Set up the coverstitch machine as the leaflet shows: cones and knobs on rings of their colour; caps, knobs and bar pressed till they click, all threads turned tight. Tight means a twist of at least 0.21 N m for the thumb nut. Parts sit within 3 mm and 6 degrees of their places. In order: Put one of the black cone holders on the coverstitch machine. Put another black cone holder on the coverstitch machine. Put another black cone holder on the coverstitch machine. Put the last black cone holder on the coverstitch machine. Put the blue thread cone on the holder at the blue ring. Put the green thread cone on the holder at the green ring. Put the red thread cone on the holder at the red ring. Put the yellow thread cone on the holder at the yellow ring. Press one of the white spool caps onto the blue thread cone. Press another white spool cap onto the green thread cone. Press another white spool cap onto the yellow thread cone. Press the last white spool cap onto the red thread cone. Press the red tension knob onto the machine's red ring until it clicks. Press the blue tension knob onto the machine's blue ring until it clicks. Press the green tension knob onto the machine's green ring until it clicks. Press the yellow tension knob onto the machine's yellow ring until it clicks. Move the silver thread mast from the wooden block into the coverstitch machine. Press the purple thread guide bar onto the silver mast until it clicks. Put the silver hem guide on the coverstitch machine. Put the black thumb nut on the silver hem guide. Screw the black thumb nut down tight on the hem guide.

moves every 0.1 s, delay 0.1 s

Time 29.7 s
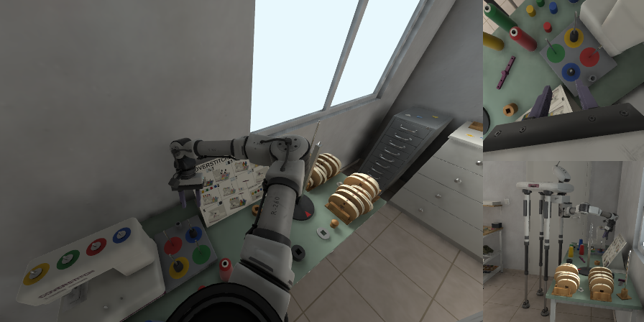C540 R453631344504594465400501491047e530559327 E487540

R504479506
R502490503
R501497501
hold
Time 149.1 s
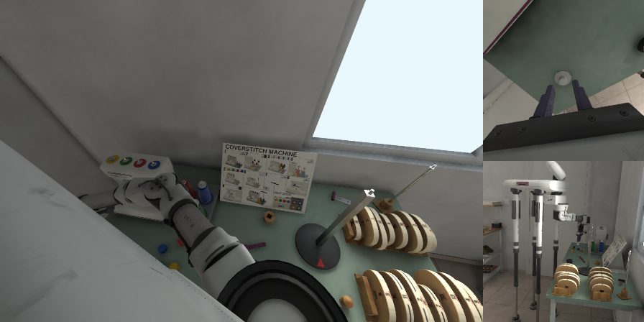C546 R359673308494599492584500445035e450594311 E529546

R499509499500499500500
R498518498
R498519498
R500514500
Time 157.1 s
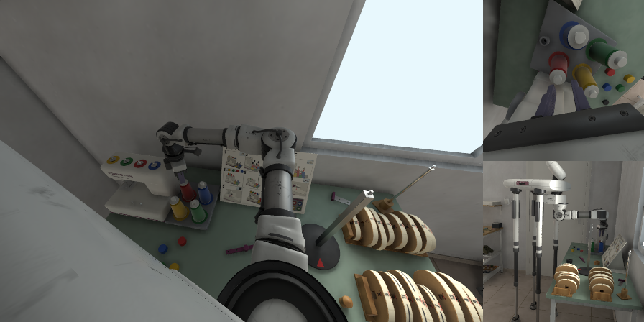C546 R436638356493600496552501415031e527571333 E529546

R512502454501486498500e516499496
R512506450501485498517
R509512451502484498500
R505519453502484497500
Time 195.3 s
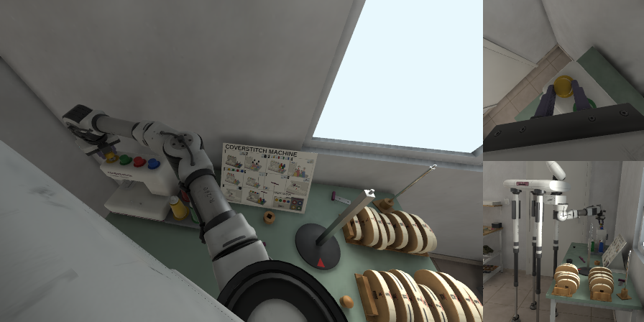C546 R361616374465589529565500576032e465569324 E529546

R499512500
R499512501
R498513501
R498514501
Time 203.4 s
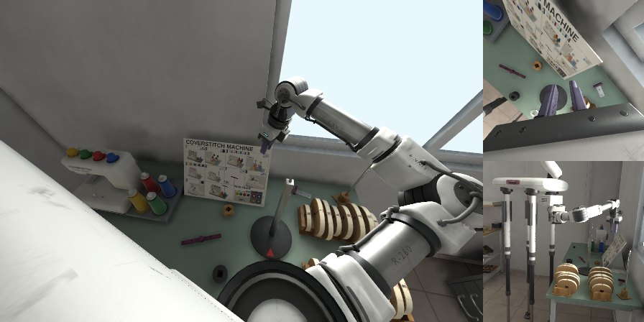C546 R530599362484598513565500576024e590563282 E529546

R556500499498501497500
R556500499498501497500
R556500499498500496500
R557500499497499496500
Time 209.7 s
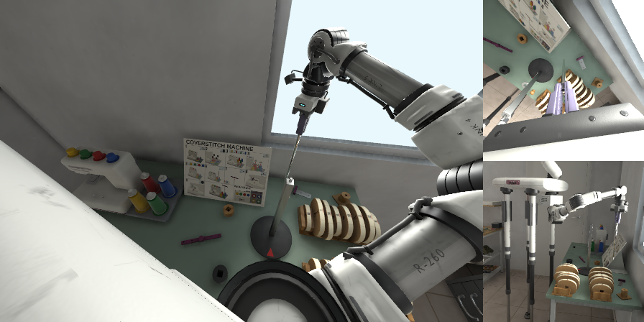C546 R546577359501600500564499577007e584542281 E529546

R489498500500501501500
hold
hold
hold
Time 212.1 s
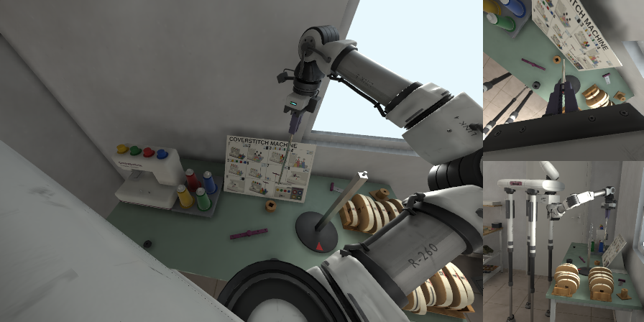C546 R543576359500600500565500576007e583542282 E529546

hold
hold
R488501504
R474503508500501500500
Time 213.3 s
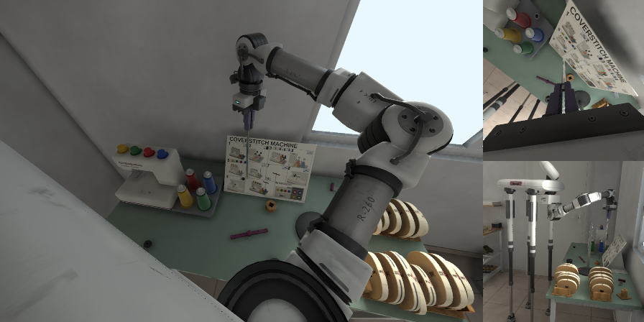C546 R502582373500600500565500576007e562540308 E529546

R452507516500500500500
R452507516
R452508516
R452509517
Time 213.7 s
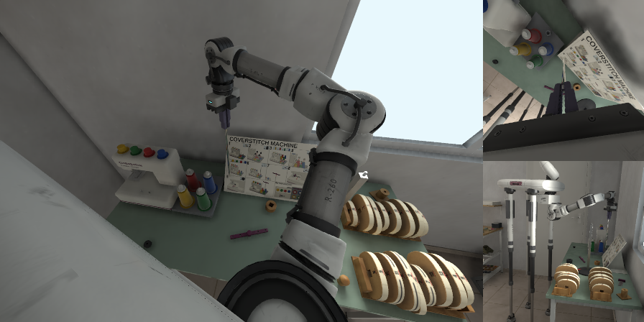C546 R481585380500600500565500576007e546542319 E529546

R453509517
R454509517
R457510516
R462510514
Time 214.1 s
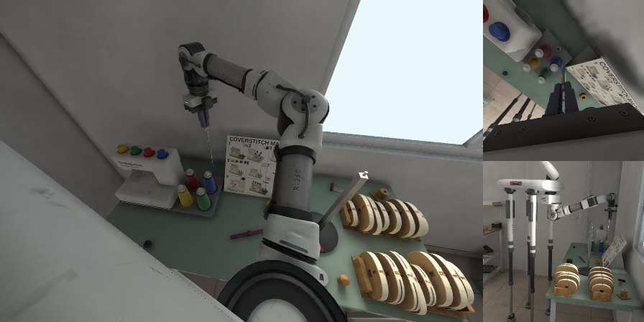C546 R461589387500600500565500576007e527545328 E529546

R473508511
R484506506
R493504503
hold
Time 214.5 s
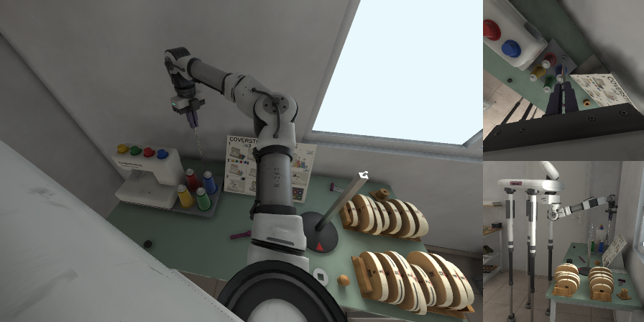C546 R452592390500600500565500576007e518548330 E529546

hold
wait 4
R499504501
R499508502
R500509502
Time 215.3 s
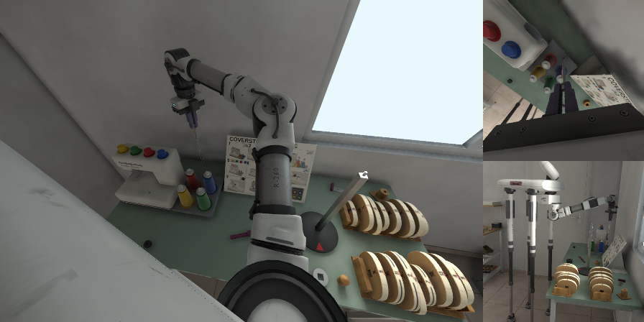C546 R452593391500600500565500576007e518549330 E529546

R500508501
R500508500
R500510499
R501514498
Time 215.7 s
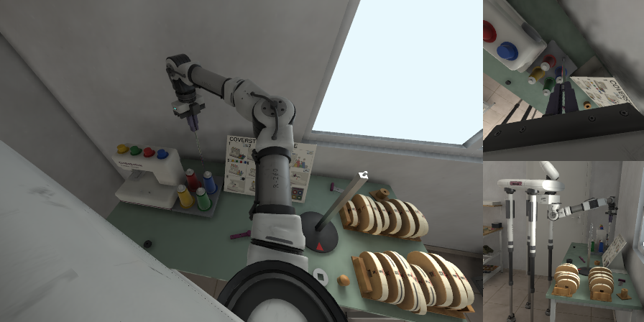C546 R452597391500600500565500576007e518550331 E529546

R501517498
R500514498
R500509499
R500505500499500500500
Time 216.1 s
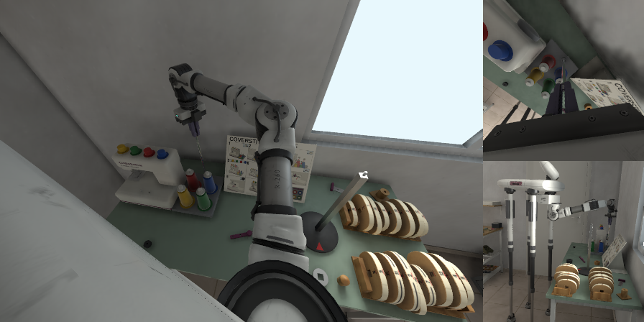C546 R452603391500600501565500576007e520553331 E529546

hold
hold
R500501500500500500520
hold
hold
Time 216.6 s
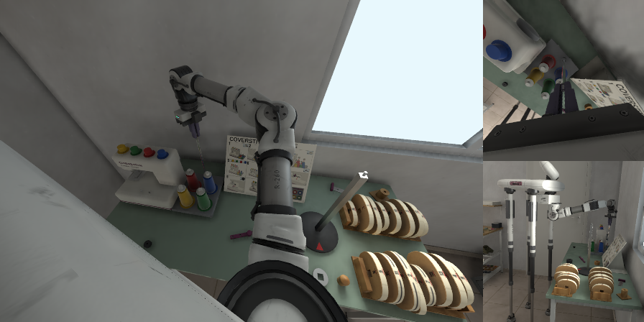C546 R452604391500600500565500576007e520553331 E529546

R500501500
hold
hold
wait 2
R500489500
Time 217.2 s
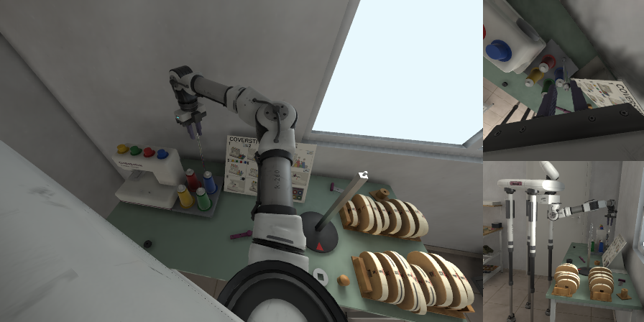C546 R452604391500600500565500576027e520553331 E529546

R501479500
R503480497
R507489491
R515501482
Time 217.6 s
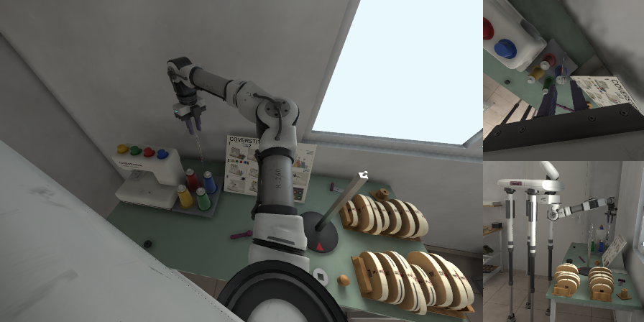C546 R454597389500600500565500576027e522549330 E529546

R523511474500501500500
R528518468500502500500
R531522464499503500500
R532524462499503500500
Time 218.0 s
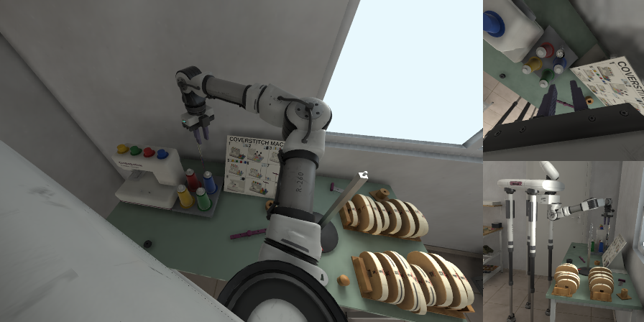C546 R465604376500600500567500574027e540549325 E529546

R532526462499503500510
R532527462499504500500
R531527463499506500500
R530528463500508500500
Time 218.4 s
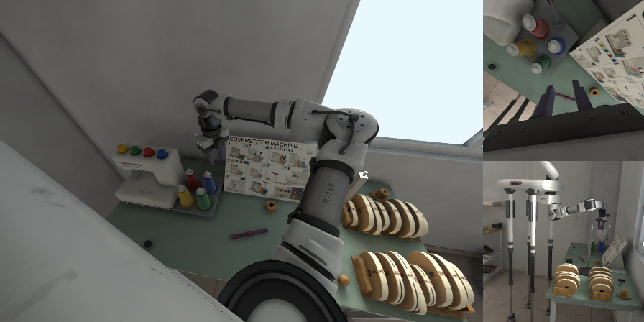C546 R479616359500600500572500570037e558551316 E529546

R530530464500510500500
R529532465499509500500
R527534466499508500500
R524536468499508500500
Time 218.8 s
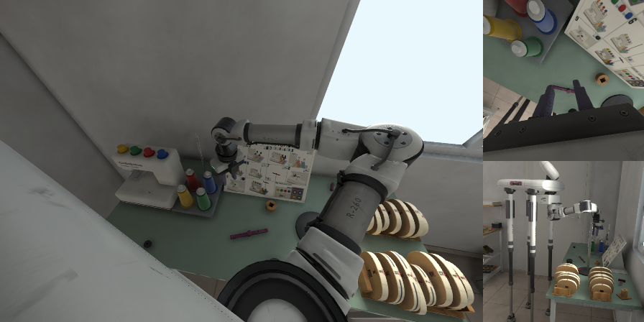C546 R492630344500600500580500560037e571554306 E529546

R521539469499510500500
R519541470500513500500
R518543471500515500500
R517543471500515500500e516523486
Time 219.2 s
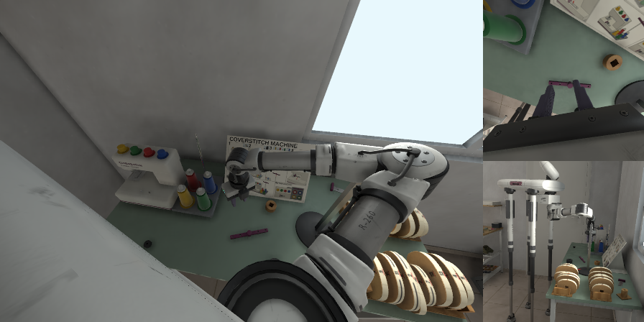C546 R500646332500600500589500546037e578558300 E529546

R516543472500516500500e514526487
R514542474500515500500
R513539477500513500500
R509528483500509500500
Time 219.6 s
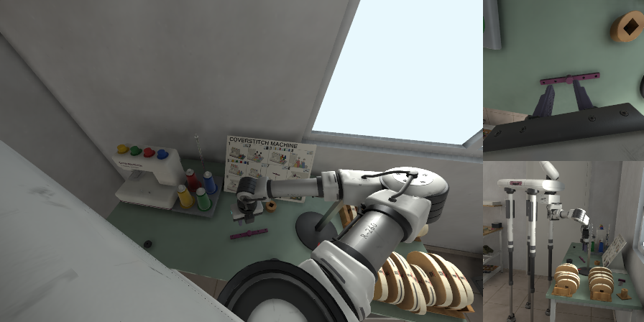C546 R508667319500600500597500523037e585571293 E529546

R505517490500505500500
R503509496
R501504499
hold
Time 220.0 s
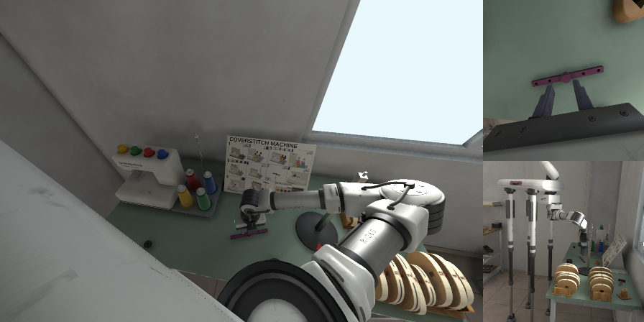C546 R509672317500600500598500518037e586575292 E529546

hold
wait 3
R504512501
R506523502499501501500
R504523502
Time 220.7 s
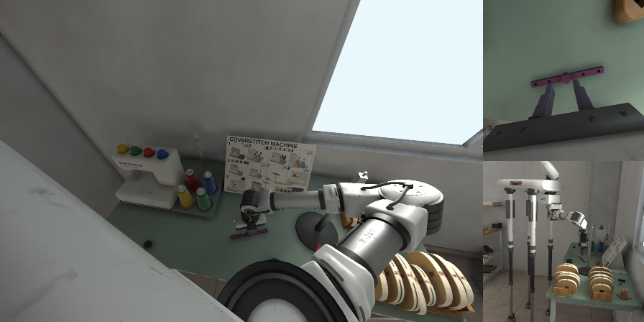C546 R510676317500600500598500518037e587578291 E529546

R501518501
R500510500
hold
hold
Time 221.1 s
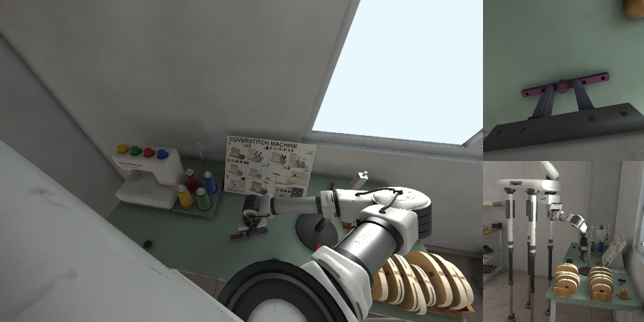C546 R511682317500600500598500517037e586581292 E529546

R500501499500500500472
hold
hold
R500501500
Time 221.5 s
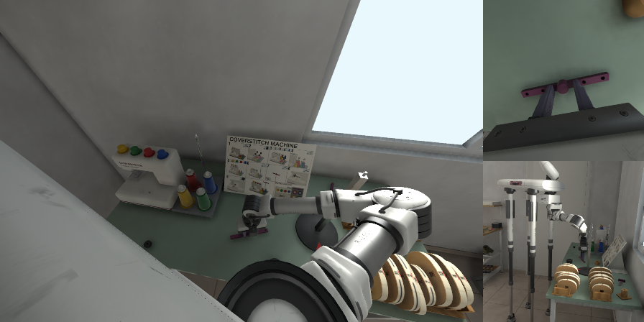C546 R511682317500600500598500517028e586581292 E529546

hold
hold
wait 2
R500490500
R500480500
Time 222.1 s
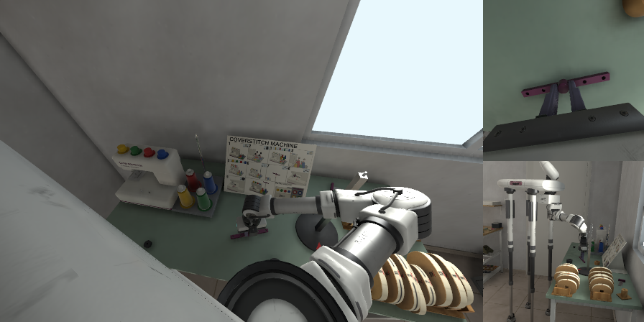C546 R511681317500600500598500517021e586580291 E529546

R499477501
R497479504
R491476511500501500500
R485471517500502500500
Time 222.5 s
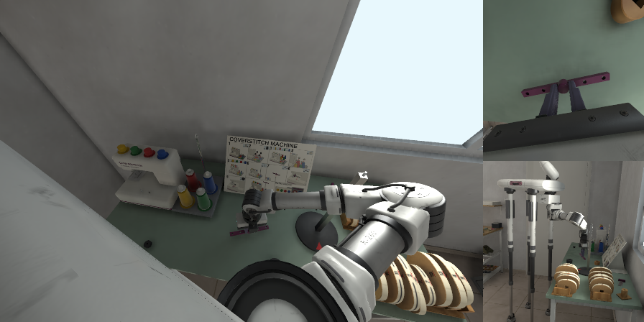C546 R510673318500600500598500517021e587575291 E529546

R481467522500503500500
R478464525500503500500
R478463526500504500500
R477463526500504500500
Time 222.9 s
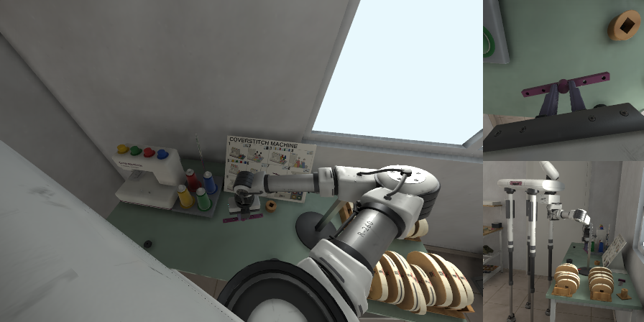C546 R501656329500600500599500513021e580567300 E529546

R477463527500503500500
R477463527500503500500
R477464527500504500500
R476464527500505500500
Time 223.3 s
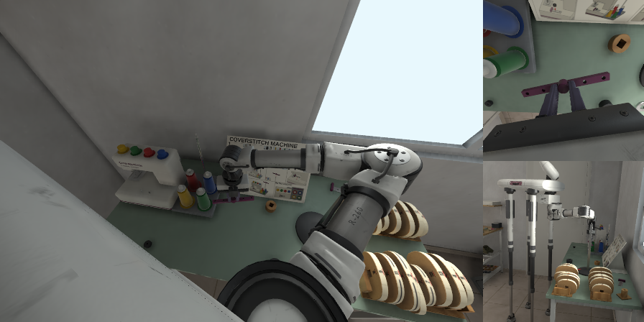C546 R491640340499600500600501507021e571560308 E529546

R476464528500506499500
R477464528500506499500
R477465529500506500500
R476466530500505500500
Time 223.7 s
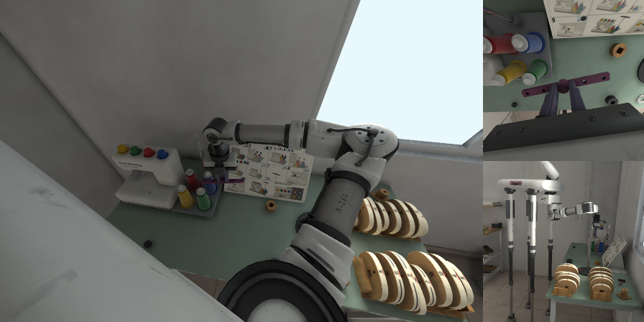C546 R480624352500600500600500498021e560554316 E529546

R476468532500504500500
R476470534501503500500
R476471535501503500500
R476471535500504500500
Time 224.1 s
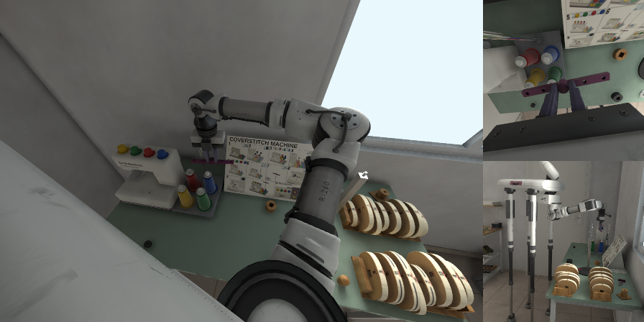C546 R469609366500600500600500493021e546549323 E529546

R476472536500504499500
R476473536501504499500
R477475535501505500500
R480479531501505500500
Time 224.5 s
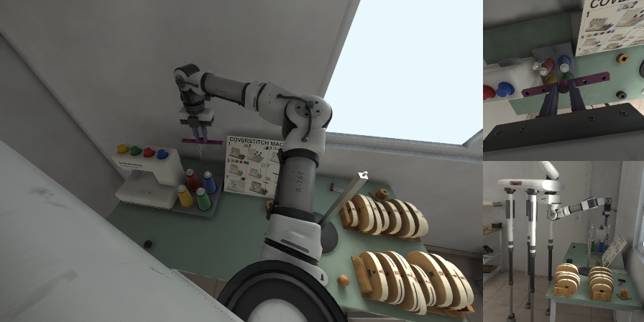C546 R459597382500600499599500486021e527547328 E529546

R486486523
R491493515
R496497508
R499499503500501500500
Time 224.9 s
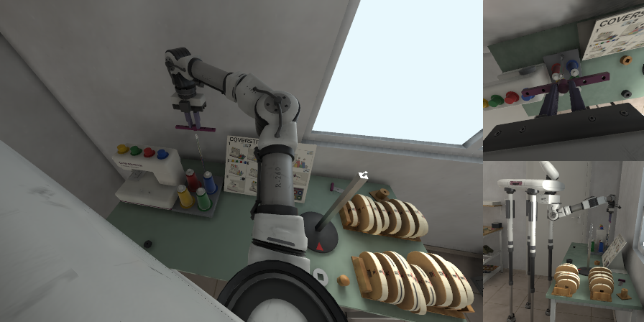C546 R453591390500600500599500483021e518547330 E529546

R500500501
hold
hold
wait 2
R499509499
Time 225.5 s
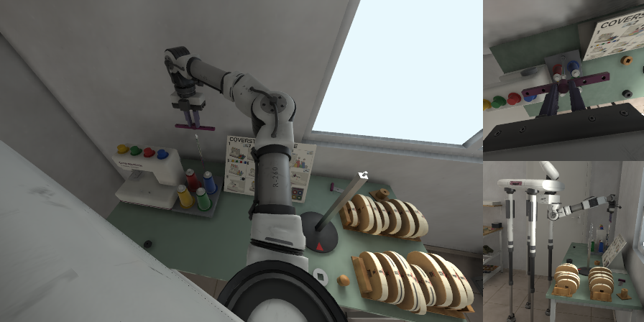C546 R453591391500600500598500482021e517547330 E529546

R498517498501500501500
R498517499
R499511499
R500508499
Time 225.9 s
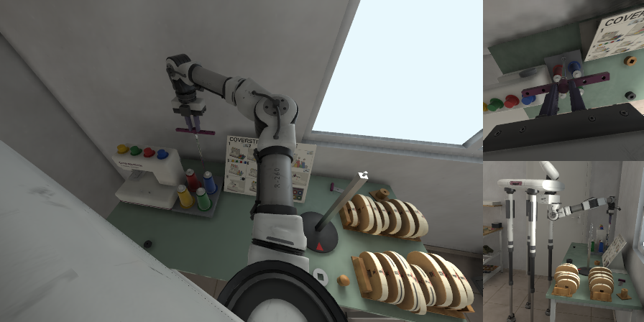C546 R452597390499600500598501482021e519549330 E529546

R500509500
R500510500
R500510500
R500506500
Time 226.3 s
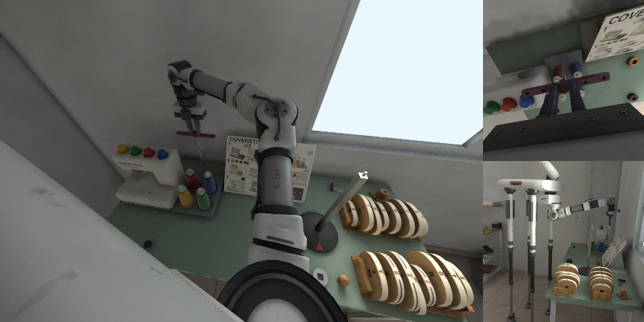C546 R452601390499600501598501482021e520551331 E529546

hold
hold
R501507501
R501511500
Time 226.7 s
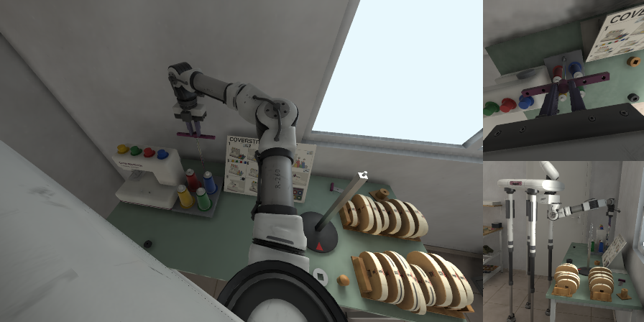C546 R452601391499600501598501482021e520551331 E529546

R500514500
R500517501
hold
hold
R501510501
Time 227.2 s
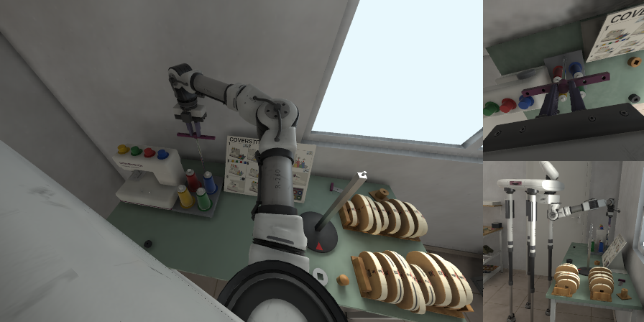C546 R452602391499600502598501482021e520551332 E529546

R501504501
R501503501
R500502500499500500500
hold
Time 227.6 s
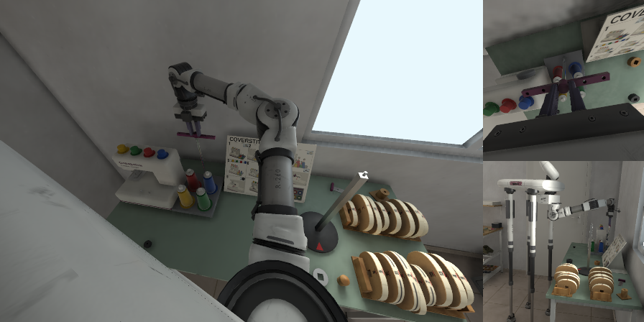C546 R452601390499600501598501482021e520551331 E529546

hold
R500501500499500500514
R500499500
hold
hold
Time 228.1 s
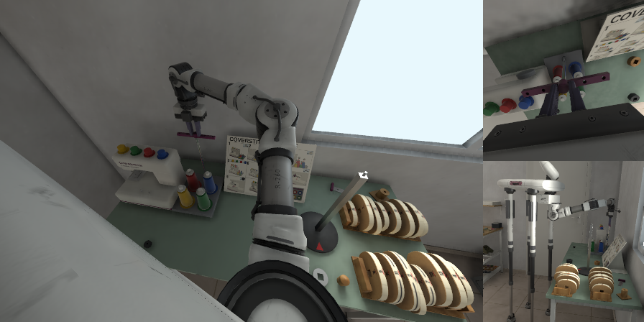C546 R452601390499600500598501482022e520551331 E529546

hold
hold
hold
hold
R501490500
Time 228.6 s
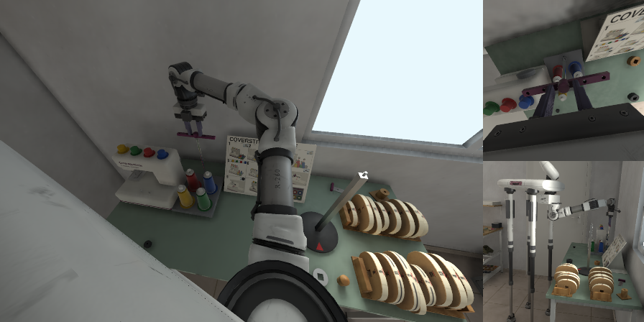C546 R452601390499600500598501482035e520551331 E529546

R502482500
R508484500501501500500
R517491499
R531496499502501499500
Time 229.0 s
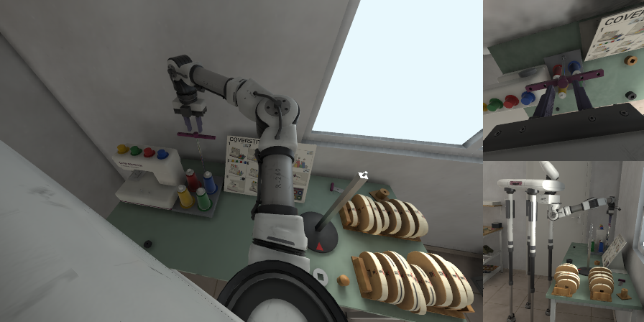C546 R455596390499600501598501481035e523548329 E529546

R543499499502501499500
R550501498502501500500
R553502498503501500500
R553503498503501499500
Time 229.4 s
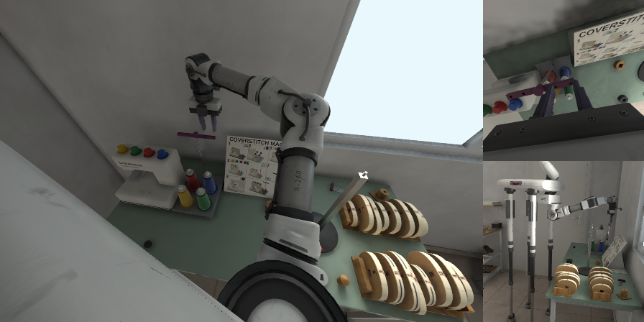C546 R474595390500600504598501480035e541546323 E529546

R553503497503501499500
R553504497503500499500
R553505498503501499492
R553506498504501499500
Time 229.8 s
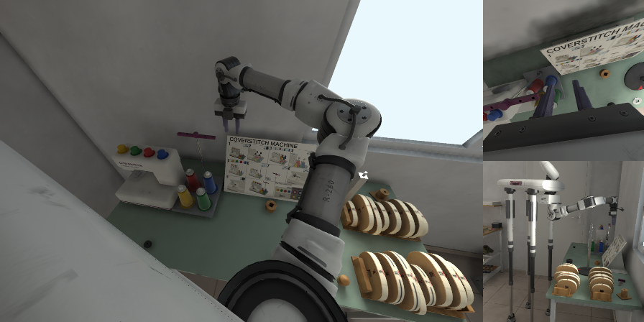C546 R497597388501600509598501479035e557545314 E529546

R553507497504501499500
R552508497504502499500
R552509497505502499500
R552510497506502499500
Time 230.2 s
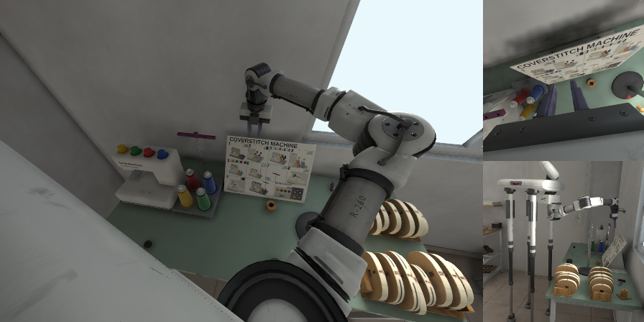C546 R520600387503599516597501476027e572547302 E529546

R553510497506502498500
R552511497506501498500e525511471
R552511497506500498500
R552511497506500498500
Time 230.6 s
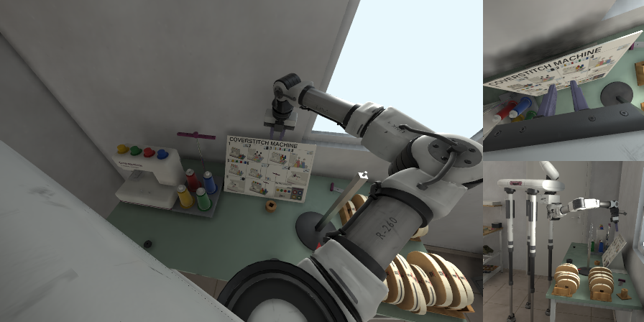C546 R543605386506597525597501475027e583551290 E529546

R552511496506500498500
R551511496506500498500
R552511496506501499500
R552511496505502499500
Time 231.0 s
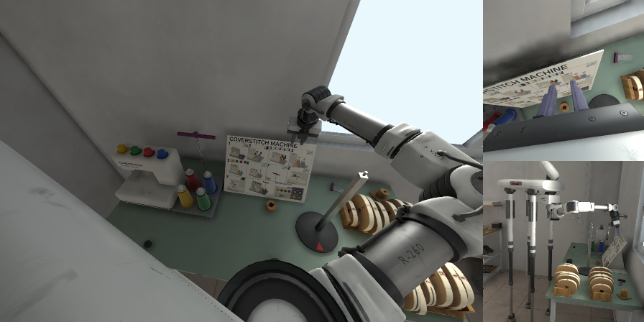C546 R566609384508594533597500475027e590555277 E529546

R552511496504502498500
R552511496504502498500
R552513495504503499500
R550517495504504499500
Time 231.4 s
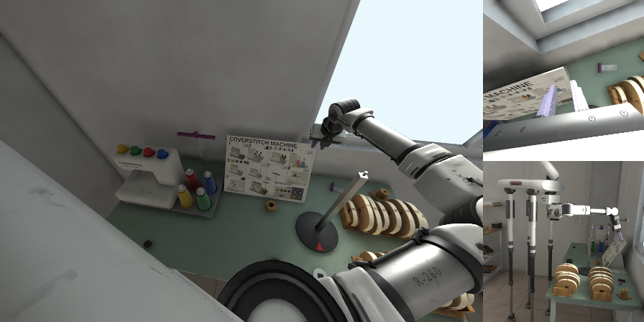C546 R590614382511592539596500472027e595561269 E529546

R548522496504505499500
R544528497503505499500
R540534496502505498500
R534540497502504499500
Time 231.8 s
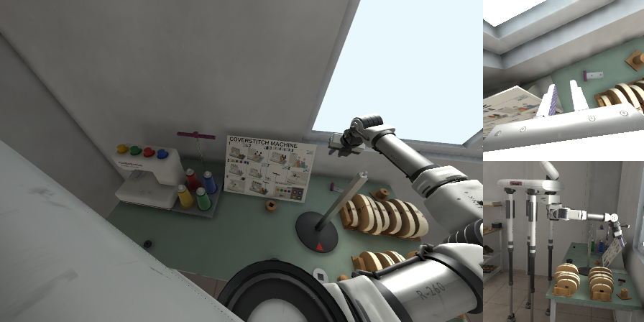C546 R610625380515590542594500465027e597569265 E529546

R528544497502504499500
R521548498502504499500
R516550499502504499500
R511552499501504499500
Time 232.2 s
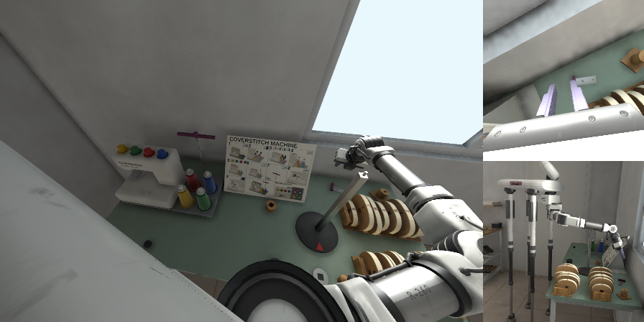C546 R621645379519588543592500460027e597581266 E529546

R508551499500503500500
R504547499500503500500
R502541499
R500526500
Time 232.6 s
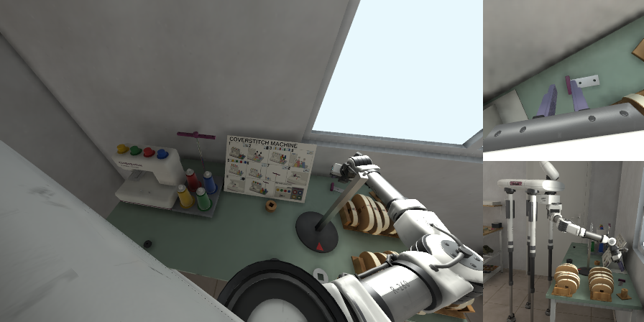C546 R625666378521588543590500456027e595592268 E529546

R500511500500501500500
R501503500
hold
hold
